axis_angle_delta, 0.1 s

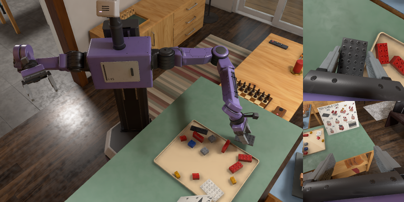R 410 -296 1198, 73 48 -48, 58 -81 7, 94. L 427 647 847, 21 47 -86, 91 -41 0, 63. Camera 1225 213 2033, -67 -4 -74, 0 100 -5

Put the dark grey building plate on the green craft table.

right position: 0.0 0.0 0.0
left position: -1.0 3.4 -2.6; rotation: 0.00 0.00 1.00 1.0; gripper: 4.8
